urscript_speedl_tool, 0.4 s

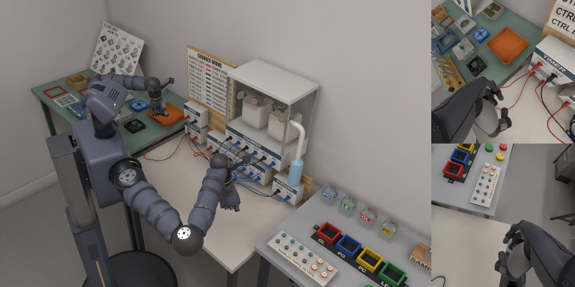R 65 1071 1027, -8 85 52, 42 50 -76, 9, tips 17 30 106, 18 64 108, 6 43 74, -10 40 66, -21 39 60. L -251 1085 1634, 40 88 -27, 46 -45 -77, 9, tips 18 -30 106, 18 -64 108, 7 -44 74, -10 -40 66, -21 -39 60. Base. Camera 2133, 1 61 79, 100 -1 0

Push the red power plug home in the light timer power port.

speedl(in_tool([0.000, 0.000, 0.000, 0.00, 0.00, 0.00]), a=5) # right
rq_move(232) # right
set_thumb([0.000, 0.000, 0.000]) # right
set_index([0.000, 0.000, 0.000]) # right
set_middle([0.000, 0.000, 0.000]) # right
set_ring([0.000, 0.000, 0.000]) # right
set_little([0.000, 0.000, 0.000]) # right
speedl(in_tool([0.146, -0.113, 0.092, 0.76, 0.42, -0.13]), a=5) # left
rq_move(233) # left
set_thumb([0.000, 0.000, 0.000]) # left
set_index([0.000, 0.000, 0.000]) # left
set_middle([0.000, 0.000, 0.000]) # left
set_ring([0.000, 0.000, 0.000]) # left
set_little([0.000, 0.000, 0.000]) # left
set_base([0.000, 0.000, 0.000])
